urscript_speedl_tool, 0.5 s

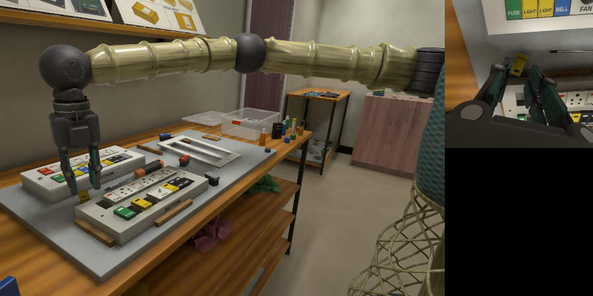R -287 275 516, 1 100 0, 80 -1 60, 31. Base. Camera 1138, 2 34 94, 100 -5 0

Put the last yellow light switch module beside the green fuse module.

speedl(in_tool([0.018, -0.007, 0.010, -0.01, -0.01, 0.11]), a=5)
rq_move(185)
set_base([0.000, 0.000, 0.000])
